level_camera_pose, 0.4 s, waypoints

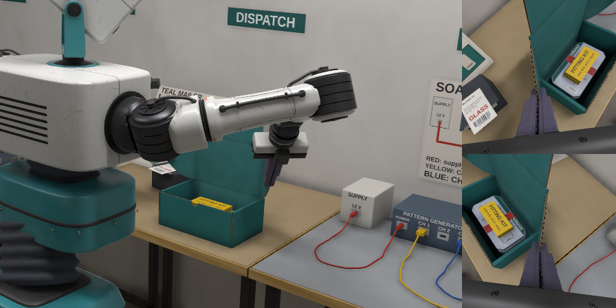R 122 521 1569, -10 82 57, 99 0 17, 2. L -151 521 1760, 56 82 11, 17 1 -99, 2. Base. Camera 1495, 1 28 96, 100 -5 0
R531630642490582557599500517002 L462630690556582511517501401002 B500500500

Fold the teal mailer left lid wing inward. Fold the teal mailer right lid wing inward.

R525630642507582557599500488003 L464630685551582525544500410003
